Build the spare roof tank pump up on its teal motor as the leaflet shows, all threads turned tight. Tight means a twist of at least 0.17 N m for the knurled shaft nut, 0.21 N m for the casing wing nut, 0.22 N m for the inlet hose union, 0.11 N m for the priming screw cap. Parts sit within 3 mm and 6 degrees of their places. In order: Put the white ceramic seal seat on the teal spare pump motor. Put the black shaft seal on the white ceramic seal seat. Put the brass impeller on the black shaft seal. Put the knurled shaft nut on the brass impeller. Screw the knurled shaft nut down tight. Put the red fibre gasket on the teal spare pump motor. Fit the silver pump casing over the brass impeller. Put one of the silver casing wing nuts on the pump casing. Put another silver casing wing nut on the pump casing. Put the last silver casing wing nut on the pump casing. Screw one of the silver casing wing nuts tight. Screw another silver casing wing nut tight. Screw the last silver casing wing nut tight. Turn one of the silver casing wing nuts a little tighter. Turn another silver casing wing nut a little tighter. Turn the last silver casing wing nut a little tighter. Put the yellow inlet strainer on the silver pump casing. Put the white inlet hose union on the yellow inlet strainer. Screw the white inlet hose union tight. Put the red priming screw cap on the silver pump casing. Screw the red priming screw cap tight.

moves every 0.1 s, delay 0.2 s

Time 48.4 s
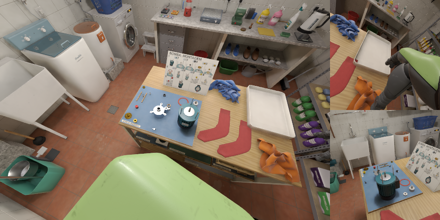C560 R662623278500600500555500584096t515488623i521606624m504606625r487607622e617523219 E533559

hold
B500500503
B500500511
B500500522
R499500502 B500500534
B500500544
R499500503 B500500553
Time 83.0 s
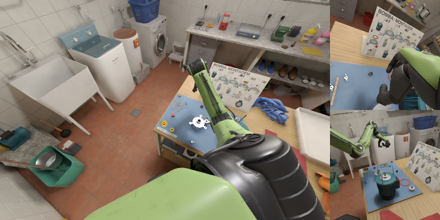C556 R553633380494599492584509554019t517523606i517571607m506543575r490540566e564611304 E475555

B527500500
B515500500
hold
hold
hold
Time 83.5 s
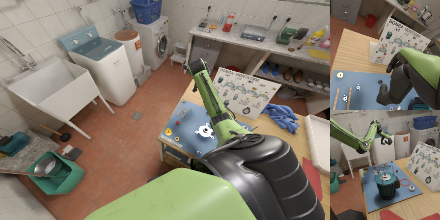C556 R553633380494599492584509554019t517523606i517571607m506543575r490540566e562611306 E475555

hold
hold
E498500
E482499
E453497
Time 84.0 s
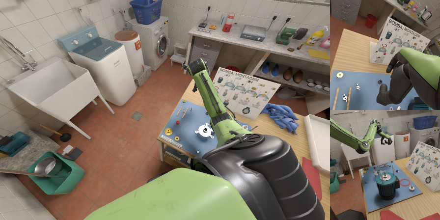C556 R553633380494599492583509554019t517523606i517571607m506543575r490540566e562611307 E475555

E420494
E399492
E398492
E417493
hold
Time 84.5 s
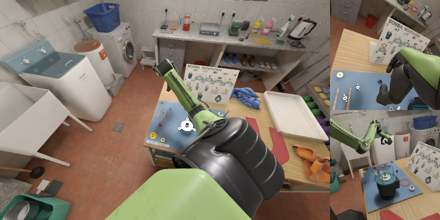C555 R502633390497599490561509579019t517523606i517571607m506543575r490540566e534612324 E456554

hold
hold
hold
hold
hold
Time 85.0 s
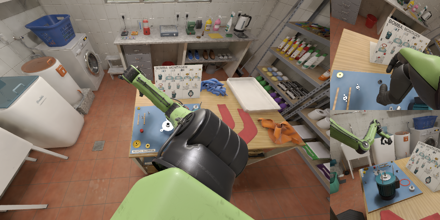C553 R465634386499599490542509590019t517523606i517571607m506543575r490540566e512612329 E443553

hold
R506506502502500499500
R512513505504498499500
R513516505506493498500
R510515503507487498500
R508513502508484498500
R507512501509484498500
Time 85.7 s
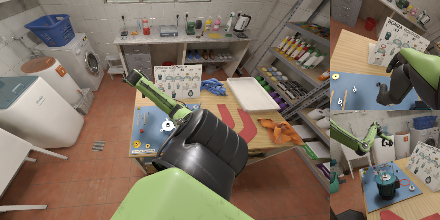C553 R469638388501600495538504593019t517523606i517571607m506543575r490540566e518614328 E443553

R506511501509484499500
R506511501509484499500
R506512501509484500500
R506512501509484501500
R506511502509484501500
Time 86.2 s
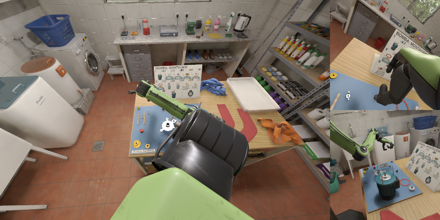C553 R473645389504599512509487599019t517523606i517571607m506543575r490540566e534615324 E443553

R506510502508484501500
R506510501507483502500
R505510501506483502500
R505510501505483502500
R505509501505482503500
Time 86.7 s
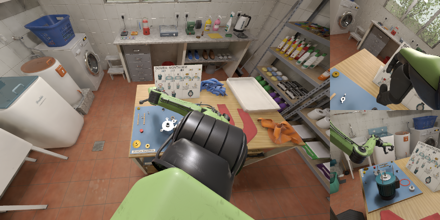C553 R476650391496596528479472594019t517523606i517571607m506543575r490540566e551610322 E443553

R506509502504482503500
R506509502503482502500
R506511502503482502500
R508513503502484502500
R511518504500495501500
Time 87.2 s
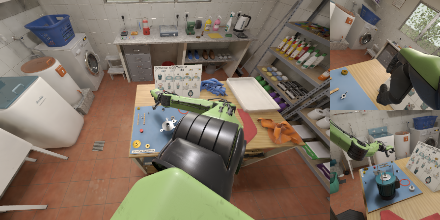C553 R479655392482593532451464579019t517523606i517571607m506543575r490540566e562600323 E443553

R512522505497507500500
R509520505496514498500
R506515504495517497500
R505511503495518497500
R505510503494518497500
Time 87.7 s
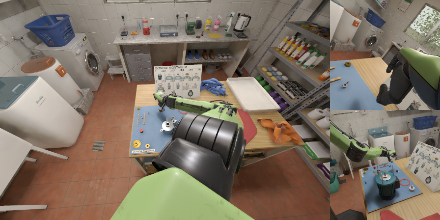C553 R484665394481594530449465579019t517523606i517571607m506543575r490540566e562603321 E443553

R504510503494517498500
R504509503494517498500
R504508504494517498500
R504509504494517498500
R505509503493517499500
